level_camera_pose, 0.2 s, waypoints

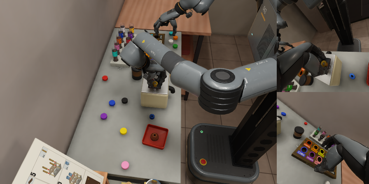R 135 646 968, -1 100 0, -99 -1 16, 73, tips 17 2 123, 28 91 125, 6 91 125, -13 40 67. L 64 668 619, 1 100 -1, -83 0 -56, 28, tips 15 -23 123, 25 -68 124, 6 -66 124, -14 -43 56. Base. Camera 1642, -2 76 65, 100 2 0
R534661492499600500401499516073t500500500i500500500m500500500r500500500 L516667405501600499417500444028t500500500i500500500m500500500r500500500 B500500500

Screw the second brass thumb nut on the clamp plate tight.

Ri500501500m500501500 L516665405501600499417500444027t499499500m500499500r500501502
